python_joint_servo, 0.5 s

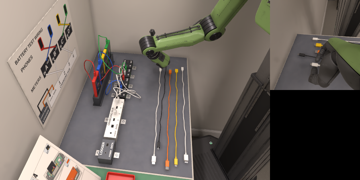R joints 2 19 82 -113 -143, 295 -397 75, 2 -65 -76, -85 39 -36, 8, tips 18 30 106, 18 64 108, 6 43 74, -10 40 66. Torso joints 909. Base. Camera 644 462 824, -17 -66 -73, -97 25 0
arm.servo_j([0.026, 0.332, 1.435, -1.974, -2.493])
arm.gripper.move(0.008)
arm.move_thumb(0.018, 0.030, 0.106)
arm.move_index(0.018, 0.064, 0.108)
arm.move_middle(0.006, 0.043, 0.074)
arm.move_ring(-0.010, 0.040, 0.066)
torso.move(0.909)
base.move(0.000, 0.000, 0.000)

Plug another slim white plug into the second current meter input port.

arm.servo_j([0.180, 0.298, 1.001, -1.940, -2.773])
arm.move_thumb(0.017, 0.030, 0.107)
arm.move_index(0.017, 0.063, 0.108)
